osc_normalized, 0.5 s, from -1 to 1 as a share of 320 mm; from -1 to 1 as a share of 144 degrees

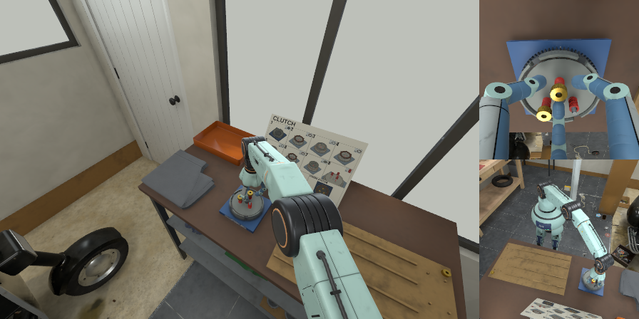R 487 505 84, 0 1 -100, -51 -86 0, 39, tips 0 -28 146, 24 14 147, -25 13 146. Base. Camera 36 256 776, 59 40 -70, 56 -83 0

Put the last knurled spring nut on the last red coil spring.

[0.029, -0.157, 0.093, 0.000, -0.001, 0.085, 0.61, 0.000, 0.022, -0.003, -0.022, -0.013, -0.006, 0.020, -0.012, -0.003, 0.000, 0.000, 0.000]
